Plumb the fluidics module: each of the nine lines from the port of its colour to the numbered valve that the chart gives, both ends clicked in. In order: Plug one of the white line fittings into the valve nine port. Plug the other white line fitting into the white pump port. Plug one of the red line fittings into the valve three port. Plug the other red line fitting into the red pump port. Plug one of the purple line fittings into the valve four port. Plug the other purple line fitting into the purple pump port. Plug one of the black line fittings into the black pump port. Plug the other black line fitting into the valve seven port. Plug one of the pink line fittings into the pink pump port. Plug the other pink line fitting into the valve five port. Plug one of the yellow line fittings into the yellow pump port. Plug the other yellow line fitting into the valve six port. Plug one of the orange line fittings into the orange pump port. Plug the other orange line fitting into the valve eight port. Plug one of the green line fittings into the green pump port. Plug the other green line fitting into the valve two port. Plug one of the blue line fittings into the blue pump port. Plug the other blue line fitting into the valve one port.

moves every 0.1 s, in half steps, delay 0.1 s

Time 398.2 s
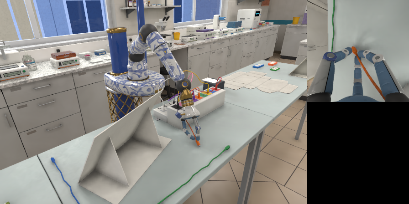C526 R542644448516586451473551582011t500477649i508504647m493504647e492531520

Rt500510498
hold
Rt500503499
Rt500503499
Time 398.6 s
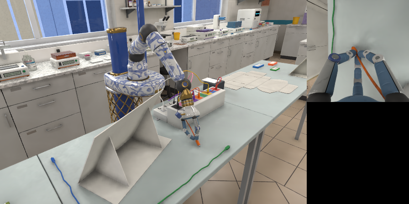C526 R542644448516586451473551582005t500487648i508504647m493504647e492531520

Rt500504498
Rt500506497
Rt500506496
Rt500506496
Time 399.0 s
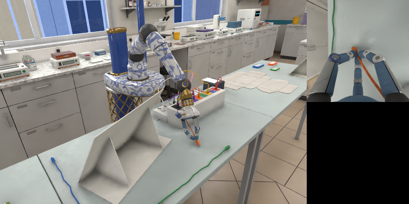C526 R542644448516586451473551582004t500489647i507505647m493505647e492531520

Rm501498499
Rt500503499m501496498
Rt500501501m502495498
Rt500500502m502494498
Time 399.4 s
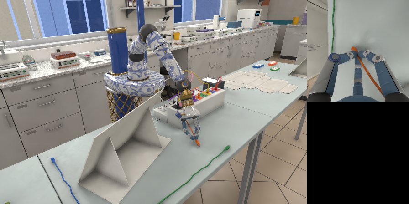C526 R542644448516586451473551582003t500490645i507505647m492505647e492531520

Rt500499502m503494497
hold
hold
R500496500
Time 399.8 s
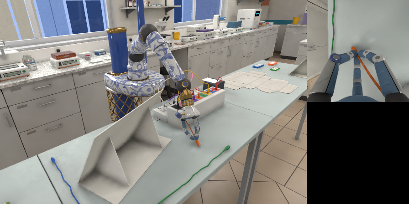C526 R542644448516586451473551582004t500488648i508505647m492502646e492531520

R500490500
R500478502502502498500t500500498m501503500
R500464502505506497500m502506501
R498442500509512494500t500499498m502508502
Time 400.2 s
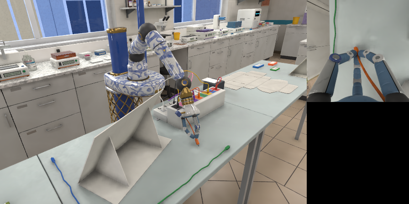C526 R542640448516586452474551582004t500488647i509504647m492502646e491530520

R498424498516518491500t500500499m501502501
R498404500523524488500t500500501m500498500
R498392502528532485500m500496499
R499378506532536484500
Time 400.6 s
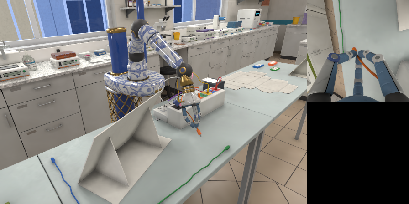C526 R541624448515590460491541591004t500488646i508504647m493506648e482525521

R496370509536540485500
R495370513535542487500
R492370517535542489500
R489374526536544493500
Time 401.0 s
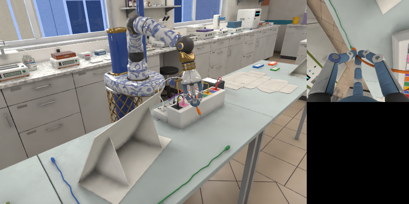C526 R541597451516596478522518596004t500488647i508504647m493505647e476520523

R484380538536544495500
R478396557535544497500
R470414576533544499500e482464529
R460440594526546501500e461444549
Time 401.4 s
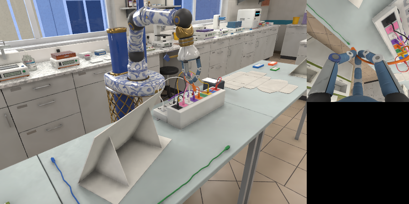C526 R537573461516599497551494586004t500488647i508504647m493505647e478516527

R456464607522548502500
R453484619518548504500
R450498623514548503500
R448512624512548502500
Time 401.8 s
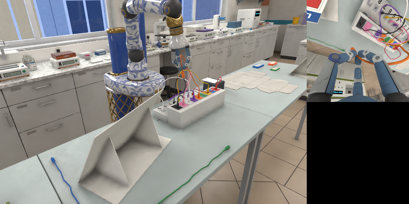C526 R528567484516599504577485563004t500488647i508504647m493505647e469502542

R450522623511546504500
R454538615509538504500
R456554607507532504500
R462566586505522503500
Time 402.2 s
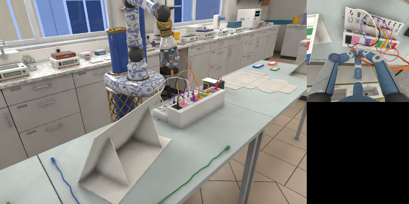C526 R519572509517599505592483536004t500488647i508504647m493505647e468489570

R472568566504512503500
R482556539
R489540522502502500500
R496522509
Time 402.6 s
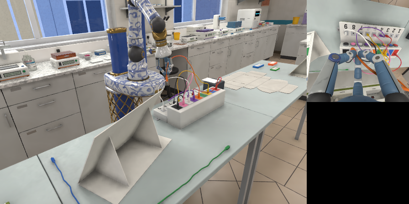C526 R514585521516599505594483528004t500488647i508504647m493505647e473487584

R498508502
hold
hold
hold
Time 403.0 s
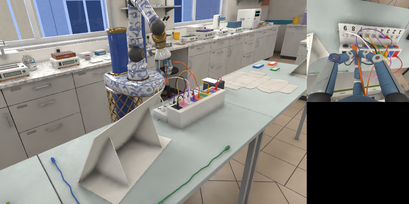C526 R513587522516599506595483528004t500488647i508504647m492505647e472487584

hold
hold
hold
hold
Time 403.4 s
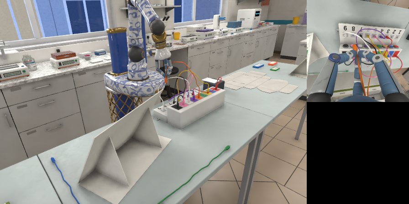C526 R513587522516599506595483528004t500488647i508504647m492505647e472487584

hold
hold
hold
hold
